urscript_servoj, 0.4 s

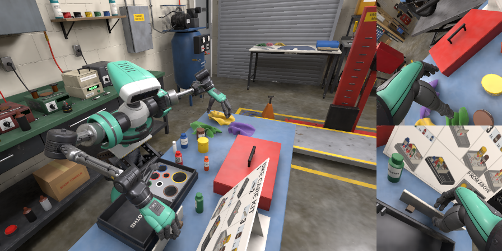R joints -23 125 35 77 116 -46 3, 683 -399 55, 0 0 -100, 99 11 0, 22, tips 15 29 124, 24 65 125, 6 65 125, -10 40 66, -21 39 60. L joints 123 58 -66 112 79 -97 50, 549 210 181, 0 0 -100, -100 0 0, 96, tips 15 12 123, 21 -106 124, 4 -106 125, -13 -107 122, -28 -104 102. Torso joints 88. Base. Camera 986 -666 663, -51 70 -49, 82 57 -5
servoj([-0.3961, 2.1862, 0.6180, 1.3511, 2.0209, -0.8028, 0.0479]) # right
rq_move(198) # right
set_thumb([0.015, 0.029, 0.124]) # right
set_index([0.024, 0.065, 0.125]) # right
set_middle([0.006, 0.065, 0.125]) # right
set_ring([-0.010, 0.040, 0.066]) # right
set_little([-0.021, 0.039, 0.060]) # right
servoj([2.1401, 1.0185, -1.1445, 1.9482, 1.3780, -1.6957, 0.8691]) # left
rq_move(0) # left
set_thumb([0.015, 0.012, 0.123]) # left
set_index([0.021, -0.106, 0.124]) # left
set_middle([0.004, -0.106, 0.125]) # left
set_ring([-0.013, -0.107, 0.122]) # left
set_little([-0.028, -0.104, 0.102]) # left
set_torso([0.088])
set_base([0.000, 0.000, 0.0000])

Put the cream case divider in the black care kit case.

rq_move(225) # right
set_thumb([0.015, 0.033, 0.124]) # right
set_index([0.024, 0.060, 0.125]) # right
set_middle([0.006, 0.059, 0.125]) # right
set_little([-0.021, 0.039, 0.059]) # right
